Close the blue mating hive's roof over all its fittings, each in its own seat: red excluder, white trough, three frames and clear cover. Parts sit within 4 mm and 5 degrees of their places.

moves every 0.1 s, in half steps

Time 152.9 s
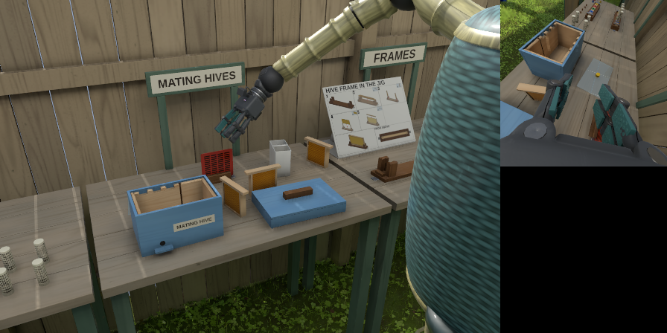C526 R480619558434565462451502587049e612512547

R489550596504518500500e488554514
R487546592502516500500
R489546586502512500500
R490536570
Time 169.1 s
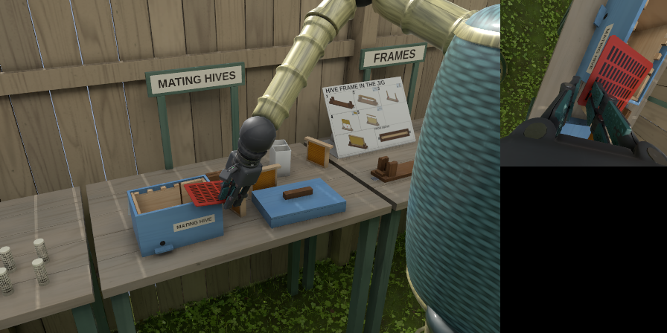C526 R484639483465589529452457576022e572507526

R492508498526486526500
R494506496526486526500
R494504494524486526500
R494502492524488526500
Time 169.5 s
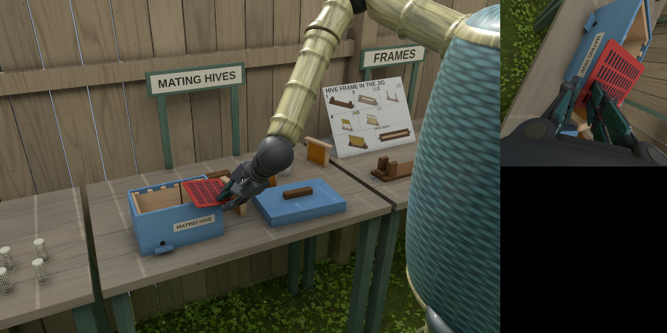C526 R483640483446574539455435561022e568512526

R496502492524488526500
R496502490524486526500
R498500488524486526500
R500498488524486526500
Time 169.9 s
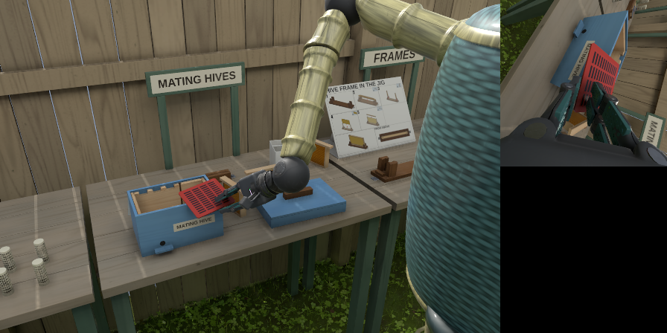C526 R482640481429555545464418544022e563520525

R500498486526486526500
R502498484526488526500
R504498480524488526500
R506496480524488526500
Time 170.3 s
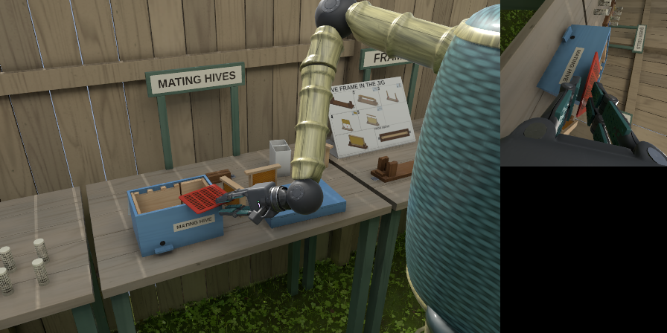C526 R483640477416532545477406525022e557527522

R508496478526486526500
R508498478526488526500
R510500476524490524500
R514508478518492518500
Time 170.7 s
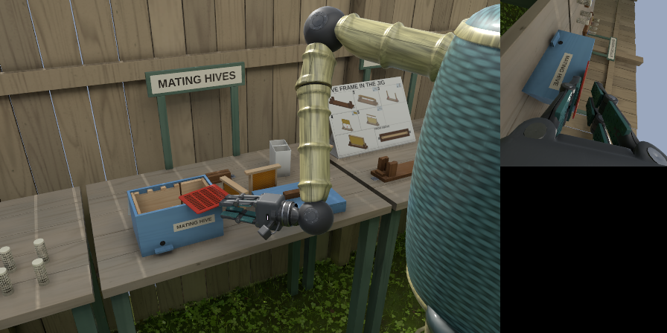C526 R485639472408507539494400505022e549535516

R514514482512494512500
R510512490
R504504498502500502500
hold
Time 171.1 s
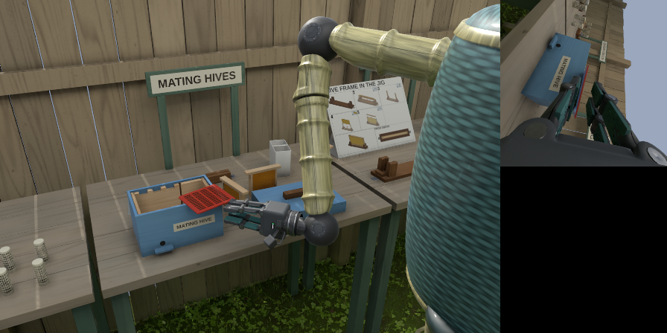C526 R487641469407500537500400500022e546540513

hold
R492500500500492500500
R486500500500484500500
R480500500502476500500
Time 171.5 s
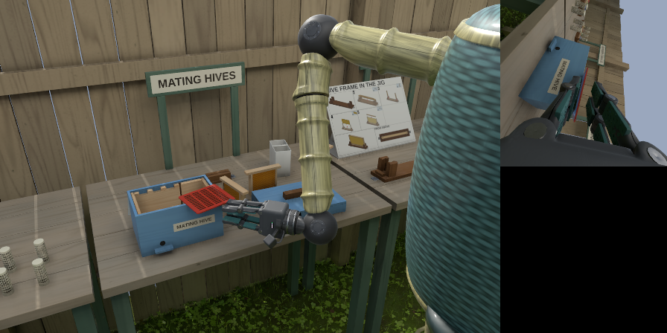C526 R485641469405500531500400500022e546538513

R476500498502472498500
R470498502500478498500
R468500508500488500500
R472500516500494500500
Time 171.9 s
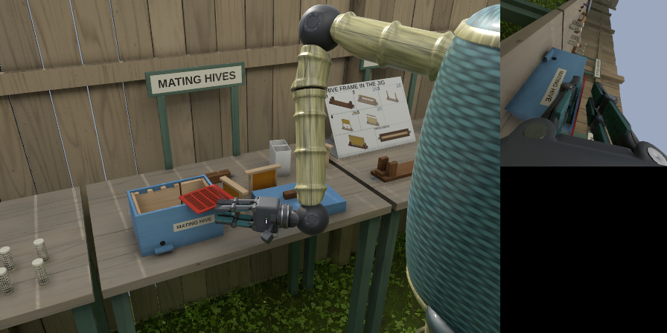C526 R479641470401500517500400499022e546533512

R478500524
R482498526
R484500522
R490500512
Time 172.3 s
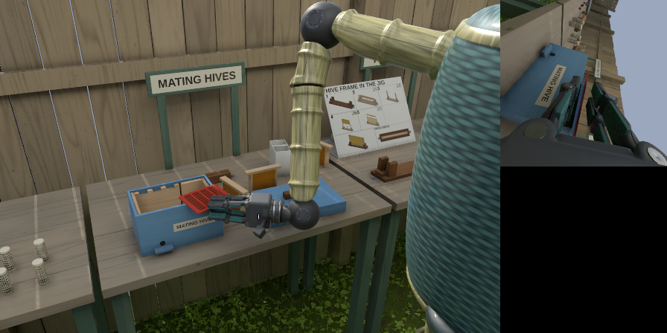C526 R475641475401500515499400499022e547531513

hold
hold
hold
R500500502500500500478
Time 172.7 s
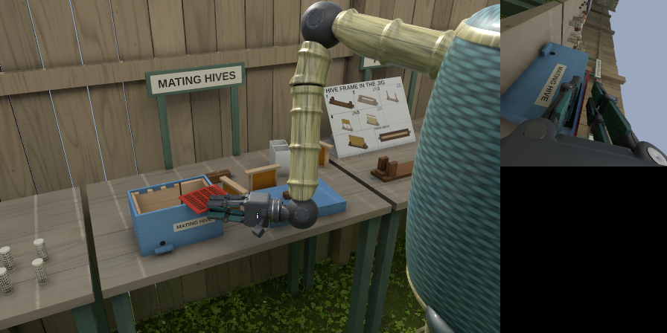C526 R474641476401501515499400499022e547531513

hold
hold
hold
hold
hold
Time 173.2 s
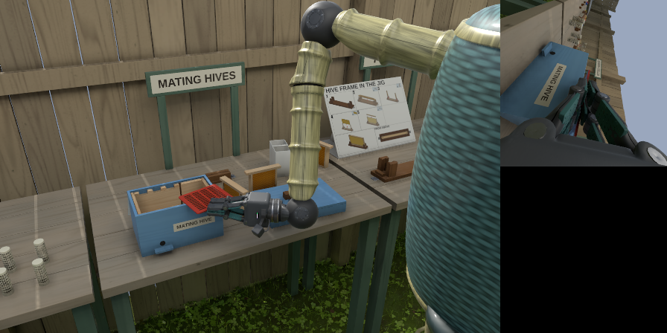C526 R474641476401501515499400499002e547531513

R500488498
R500466498e504466494
R496448504494504502500
R490438514486512504500
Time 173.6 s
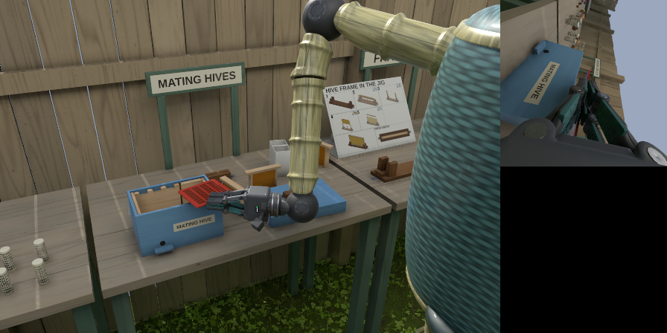C526 R474635476401501517500400501002e549525513

R486442524480518506500
R486456526476520508500
R486466526474522508500
R486470526472522508500
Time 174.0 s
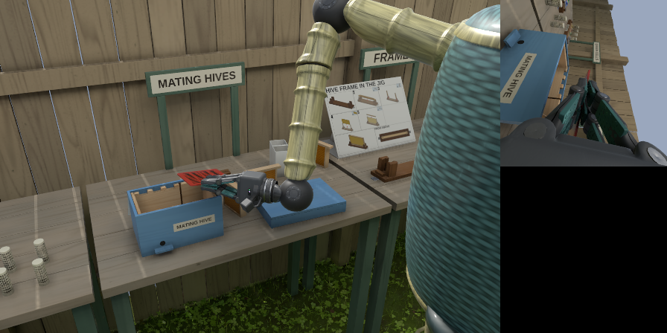C526 R471625482405500531506402518002e556523519

R488470526472522508500
R488472526474522508500
R488476526474522508500e520514520
R488476524472522510500e518514518
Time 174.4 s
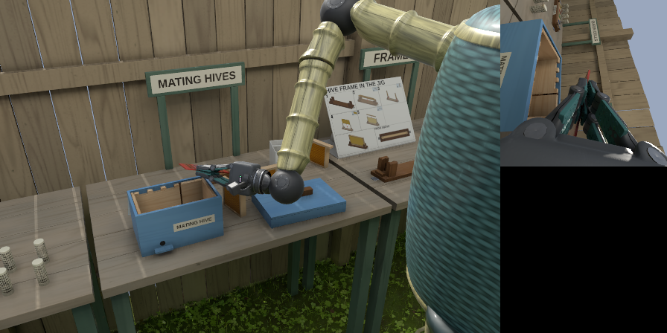C526 R468619487412503547516408536002e562525525

R490476522472522508500e520518520
R490478522474522508500
R490482522474522508500
R490482522472524508500
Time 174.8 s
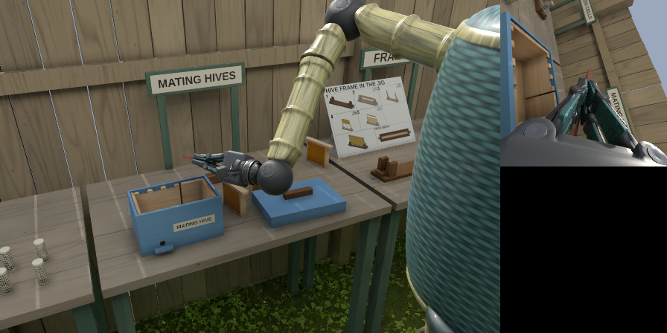C526 R466614492420509560529419551002e566530530

R490482520472524508500
R492484518474522508500
R490486516474522508500
R490488516472522508500
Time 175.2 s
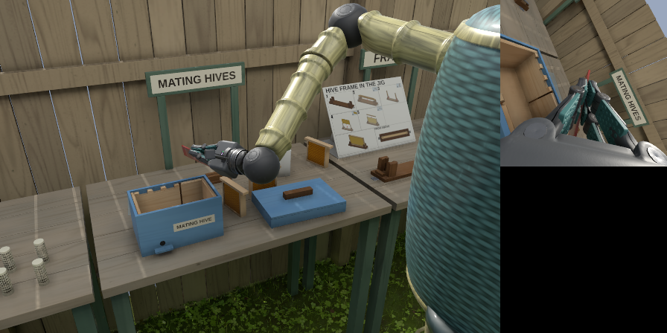C526 R464611497431518570544433560002e569535533

R490488514474522508500
R490486512474522508500
R490488510474522508500
R490490510472522508500
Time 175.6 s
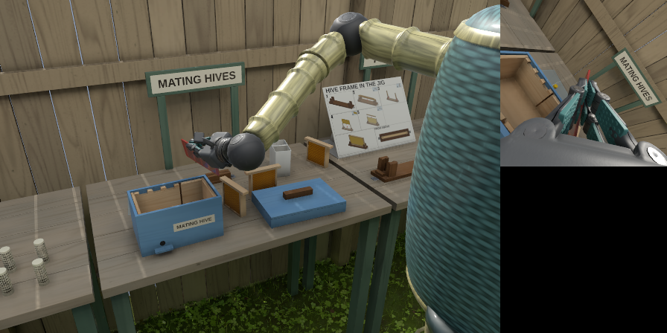C526 R462608499442530576558449564002e570541535

R490492510472522508500
R490492508474522508500
R488492506474522508500
R488492504472522508500
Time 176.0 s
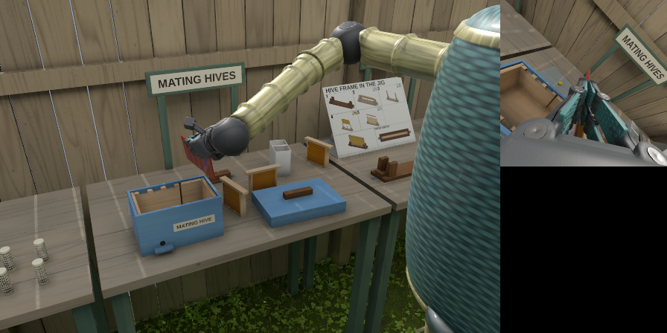C526 R459606501453543577571466562002e570547535

R486492502472522508500
R486494502474522508500
R484496500474522508500
R482498498472522508500
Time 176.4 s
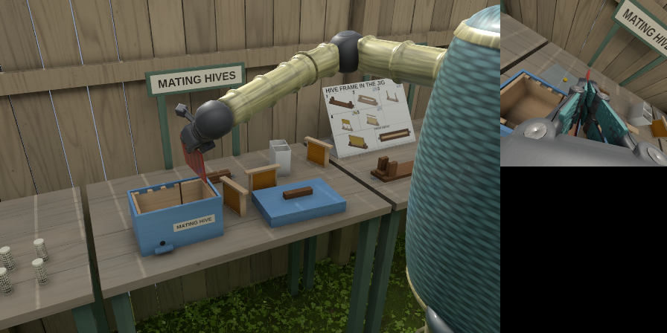C526 R456605502463556574583483554002e569553535

R480498496474522508500
R476500496474522506500
R476510498478518506500
R480524500486512504500
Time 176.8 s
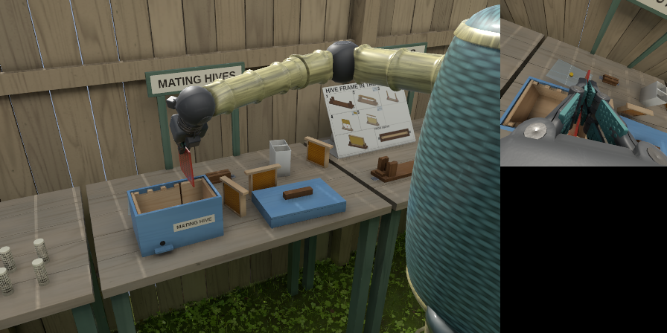C526 R451606501472569567591497541002e566559532

R486526500494506504500
R494512498
hold
hold
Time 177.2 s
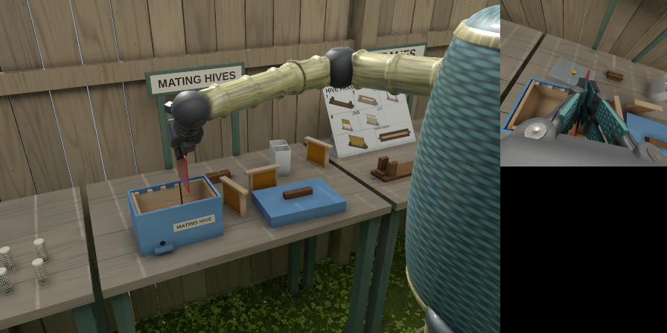C526 R450609501472570566592499539002e565562531

R500500500498500500500
hold
hold
R504510496
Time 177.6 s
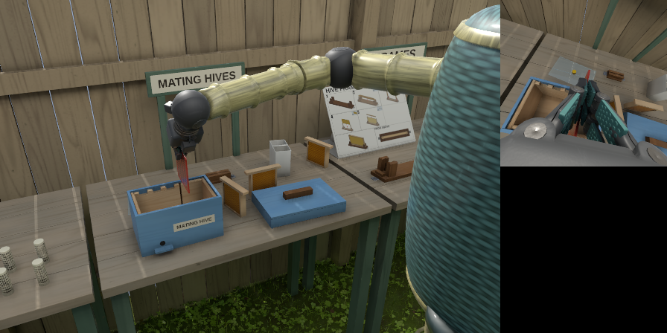C526 R450610501473571565592500539002e565562531

R508522492500498498500
R506528494
R502526498
R500520498
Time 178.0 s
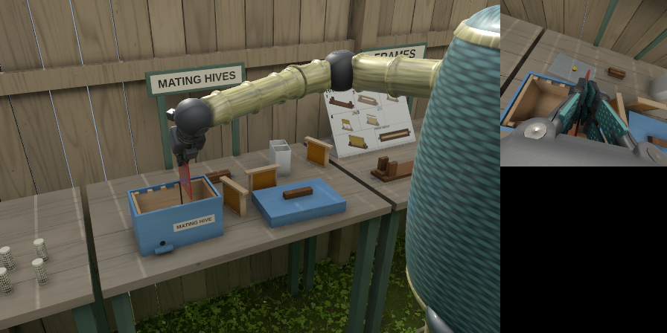C526 R451615500473571565592499540002e565565531

R500514498
R496508496
R490506496
R488508494
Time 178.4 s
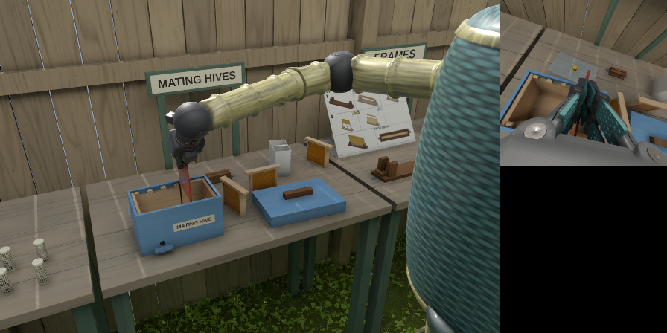C526 R450616500473571565592499540002e564565530

R490508496
R498504500
R506504502
R508506502
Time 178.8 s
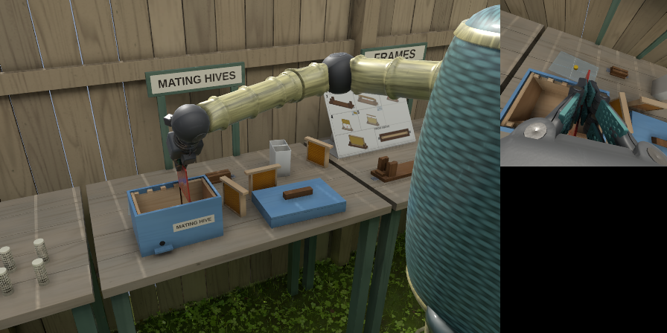C526 R449618499473571565592499540002e564566530

R504506502
hold
hold
hold
hold
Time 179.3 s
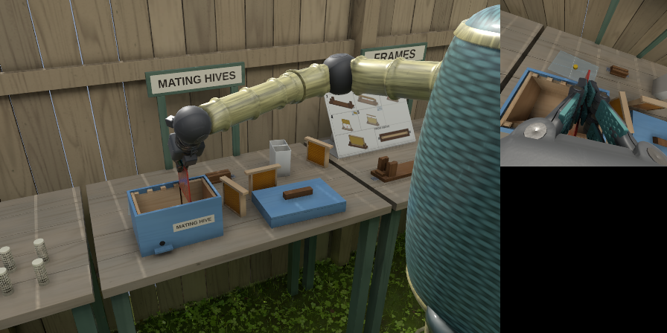C526 R450618500473571565592499540002e564566531

R500528500
R500556500
R500572500
R500574500
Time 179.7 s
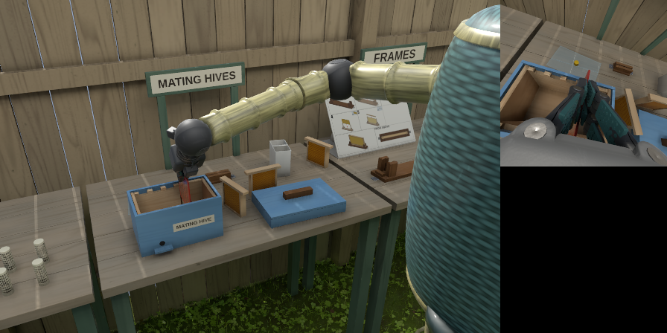C526 R450628500473571565592499540002e564571530

R502574498
R502566498
R500548498
R500526500
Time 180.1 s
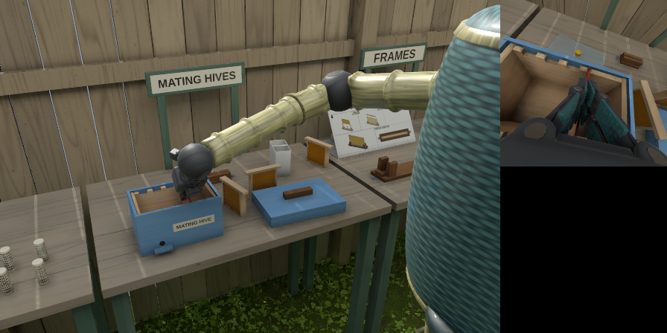C526 R450642500473571565592499540002e564578528

R500512498
hold
hold
R500502500498500500516
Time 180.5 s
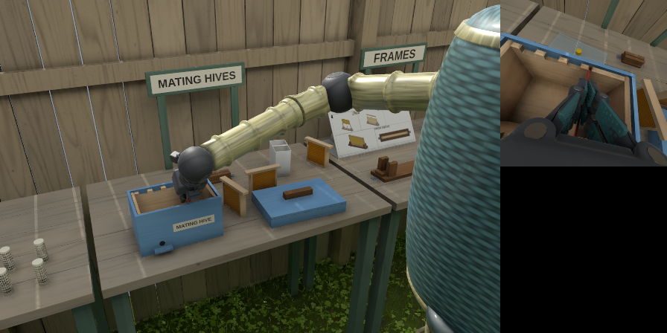C526 R450644500472571565592499540002e564579528

hold
hold
hold
R502494498
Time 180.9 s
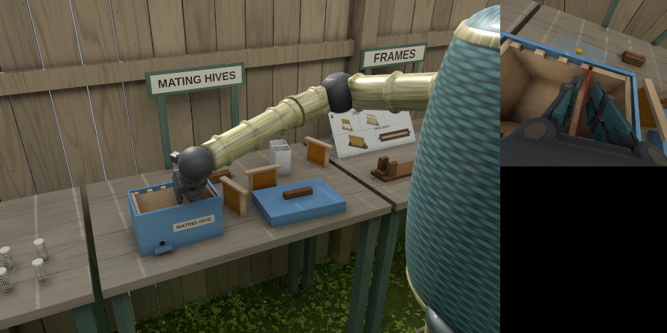C526 R450644500472571565592500540022e564579528

R500472498
R502448502
R512438518
R526442538500496500526
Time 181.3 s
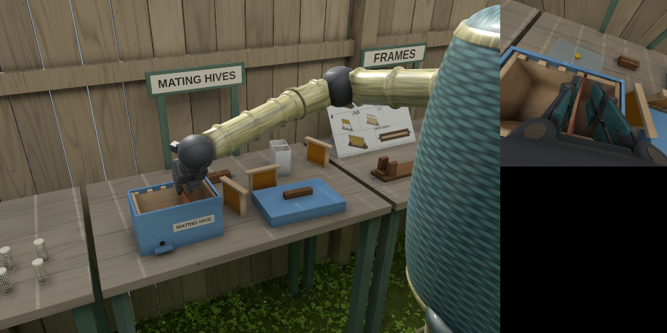C526 R451635501472571565592500540022e566574530

R538460564500486500500
R549478586502478500500
R553490596502470502500e616482567
R553494596500466502500e626484563
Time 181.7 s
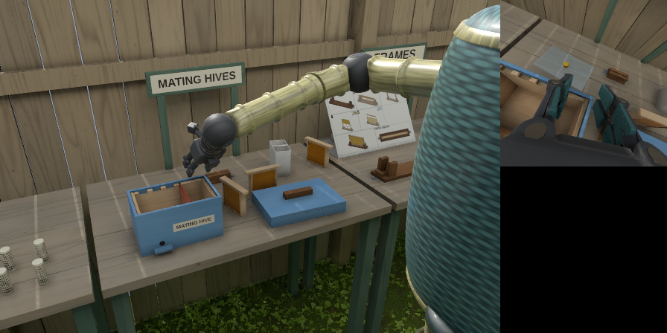C526 R461629518462570560584499554048e585568543

R555494594500464502500e634484557
R557494590500462502500
R561500588500462502500
R563500588500462502500
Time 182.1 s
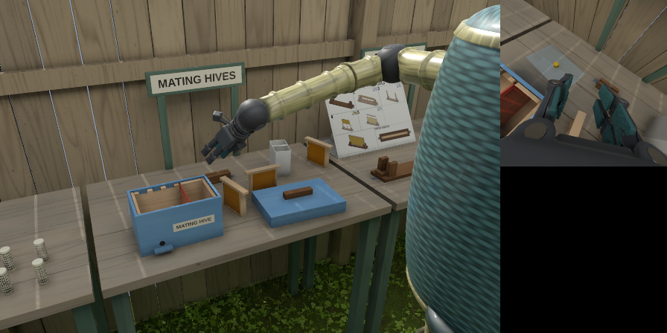C526 R473628538446570548566500575048e614564554

R567502586500460500500
R569502582500460500500
R573502578500462502500e618480507
R575502575500462502500e608476501
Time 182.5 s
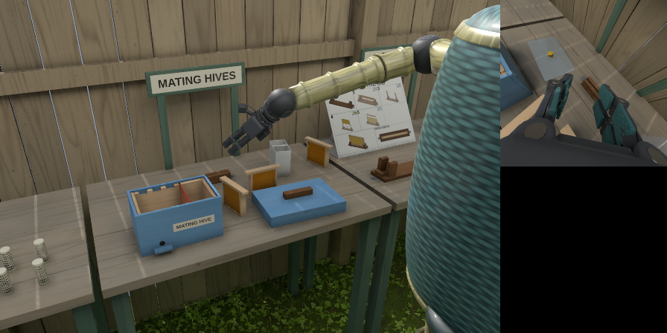C526 R488628556434569530542500591048e641559557

R574504569498464500500
R572506566498466500500
R562504556500470500500
R554502546500474500500e544472494
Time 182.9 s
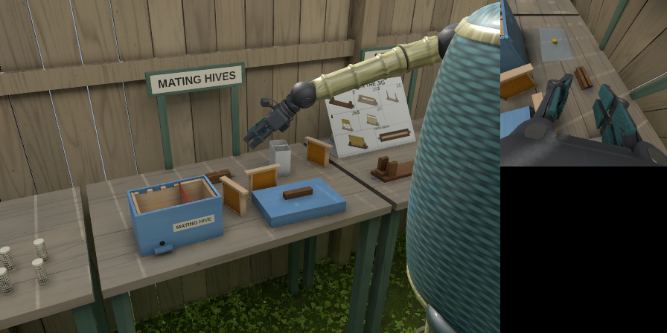C526 R504629570428568513518501598048e658550557

R548502538500478500500
R550502540500478500500e550516492
R554502542500478500500e554540492
R560504542500476500500e558550488
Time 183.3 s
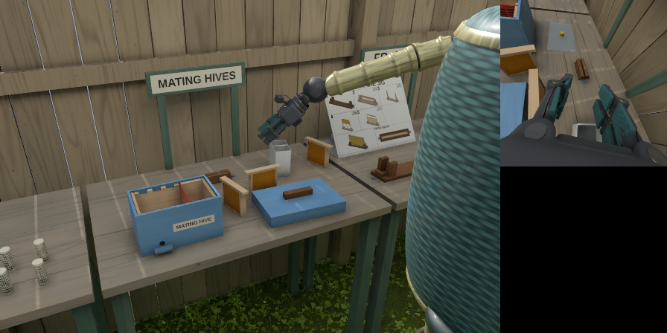C526 R515630580427568501502500600048e669552555

R564502548500476502500
R570504556500478502500
R564502558500484502500
R548502548500492500500
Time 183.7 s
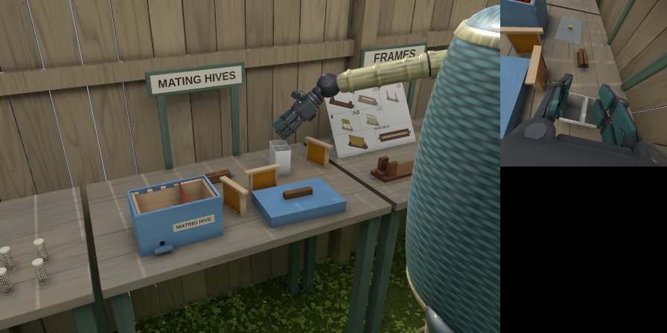C526 R530630592427567490487500599048e680561552

R526502530500496500500
R508500512
R500498502
hold
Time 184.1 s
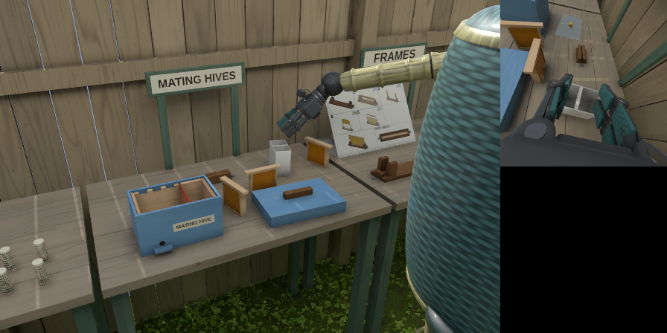C526 R533631596427567489485501599048e681562552

hold
hold
hold
R498498498
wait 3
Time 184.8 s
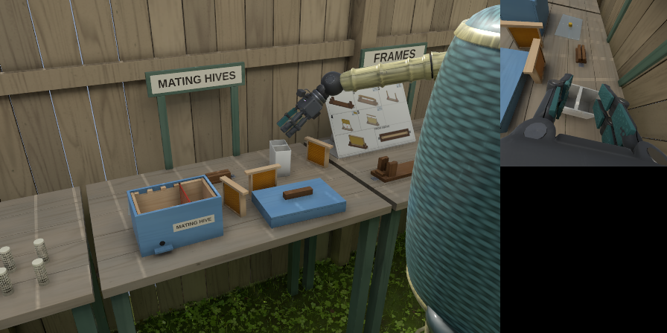C526 R533630596427567489486501599048e681562552

R482522496
R466544492500502500500
R462560492
R470558494
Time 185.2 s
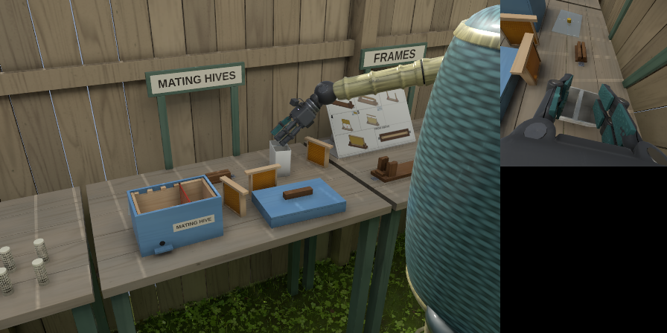C526 R527640595427567489486501599048e675565553

R484544496
R494530496
hold
R500504498
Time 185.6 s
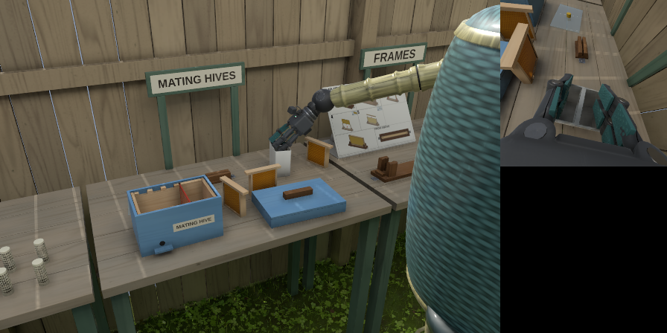C526 R526646595427567490486501599048e672569553

hold
hold
R500498498500500500460
R498498498500500500460
R498498498502500500460
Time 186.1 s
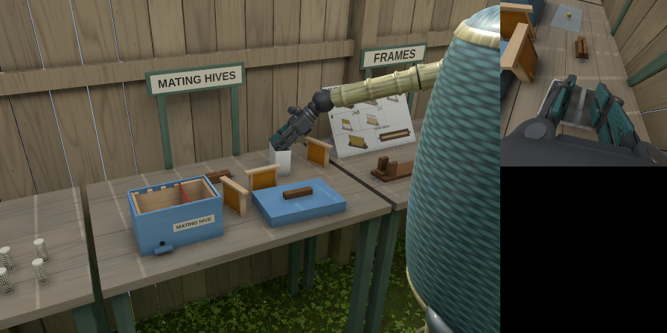C526 R526646595427567490486501599025e672569553

R500500500502500500475
R500500500
hold
R500496498
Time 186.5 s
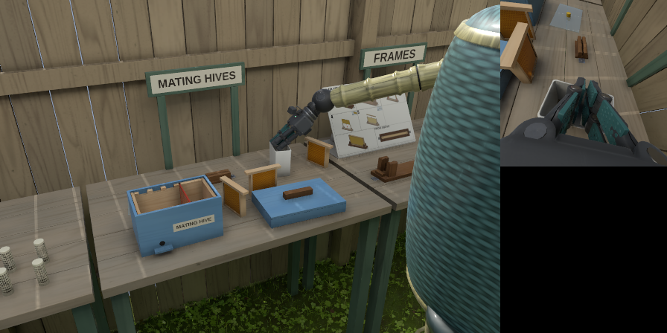C526 R526646595427567490486500599007e672569553

R498478498
R496452496
R490426486500498498500
R482412472500496498500
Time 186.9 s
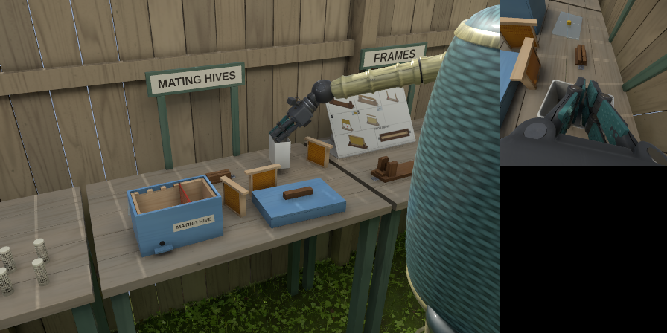C526 R524634593427567490486500599007e673564553

R470410458500494500500
R460418446500492500500
R452430436500492500500
R448442428500494500500
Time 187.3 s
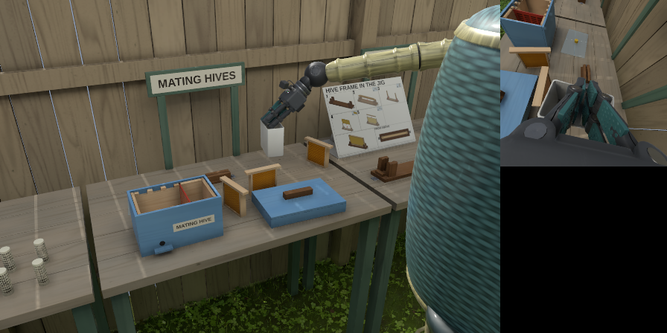C526 R515618581428568486481500598007e671556554

R443452422498494500500
R441456420498492500500
R439462420500492500500
R439470418500494500500
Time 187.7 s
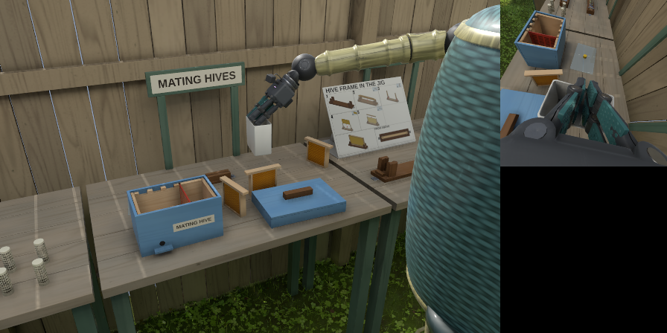C526 R502609564429568482476500597007e662550556

R439474414500494502500
R439478414500492502500
R437482414500492500500
R437486416500494500500
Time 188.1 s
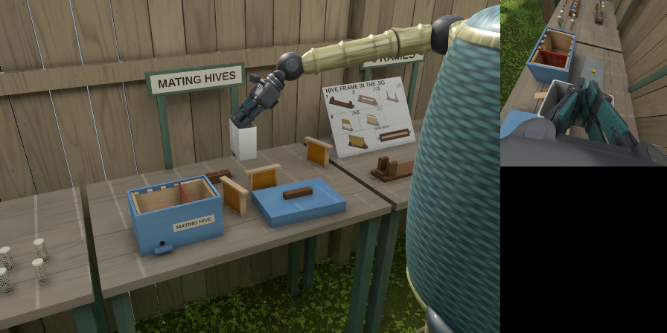C526 R489605545429567478471500596007e650545557

R437488414500494500500
R437490414500494500500
R437494414500492500500
R437496414500492500500
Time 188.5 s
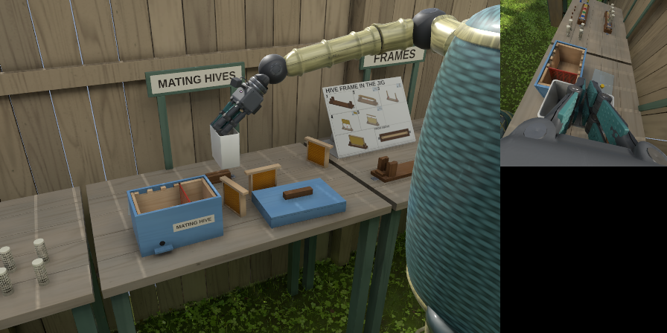C526 R475603527431567474466500594007e634540557

R437500416500494500500
R439502416500494500500
R441508416500494500500
R443512422
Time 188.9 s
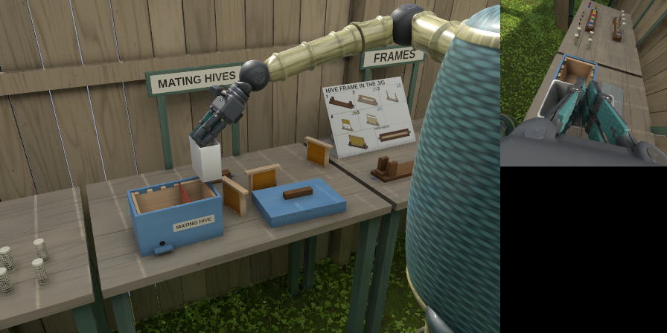C526 R462605508432567471462500592007e617537554

R456516440500498502500
R472518460e460506490
R488510480
hold
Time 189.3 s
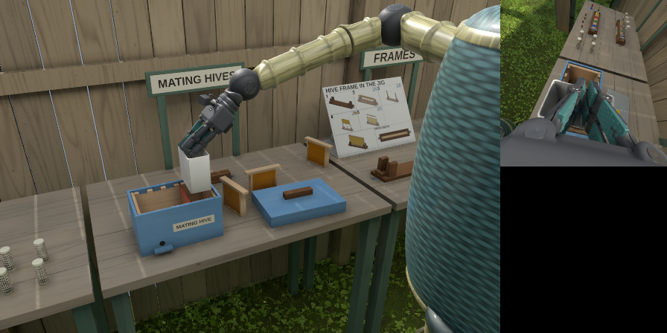C526 R457608501432567471461500592007e607537551

hold
hold
R498520500
R496540502
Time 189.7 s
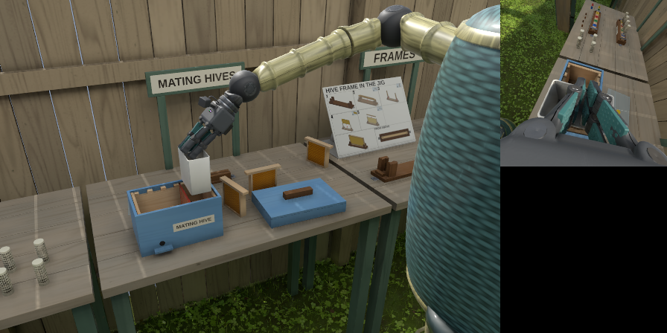C526 R456610501432567471461500592007e607537551

R498542502
R500530500
R500516498
R500504498
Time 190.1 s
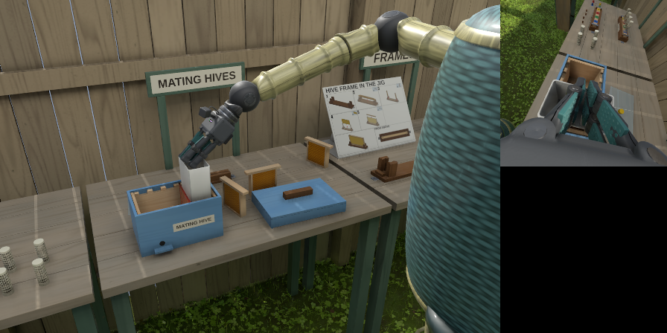C526 R456616501432567471461500592007e605541551

hold
hold
hold
hold
R500526498
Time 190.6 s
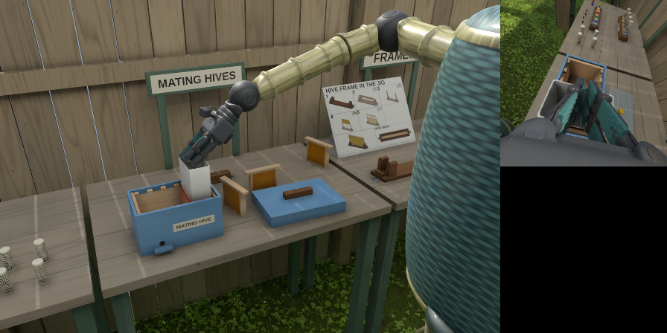C526 R456616501432567471461500592007e605541551

R500556500
R500572500
R500574502
R502574498
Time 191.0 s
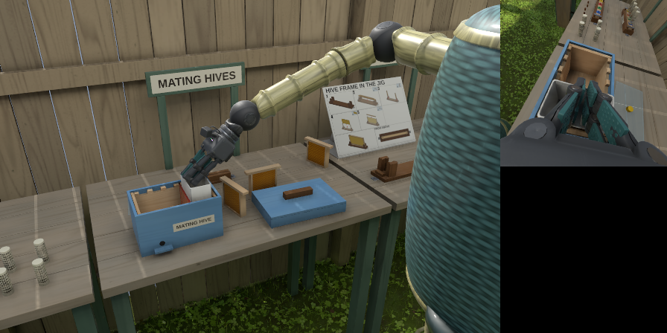C526 R456632502432567471461500592007e603548551

R500566498500500502500
R500548498
R500528500
hold
